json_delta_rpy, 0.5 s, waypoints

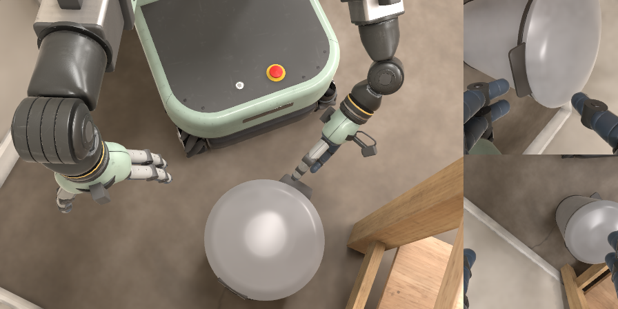R 474 -350 685, 0 0 -100, 0 100 0, 126, tips 0 -75 146, 12 74 147, -12 74 147. L 490 -16 412, 31 -67 -67, 28 -61 74, 61, tips 0 39 146, 12 -39 146, -12 -39 146. Camera 678 -245 1359, -27 10 -96, 35 94 0

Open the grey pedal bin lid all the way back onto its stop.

{"right": {"position": {"x": 0.0, "y": 0.0, "z": -0.4}}, "left": {"position": {"x": 3.6, "y": -4.7, "z": -25.5}, "grip": 0.49, "thumb": {"thumb_x": 0.0, "thumb_y": -0.2, "thumb_z": 0.5}, "index": {"index_x": 0.0, "index_y": -0.1, "index_z": 0.5}, "middle": {"middle_x": 0.0, "middle_y": -0.1, "middle_z": 0.5}}}
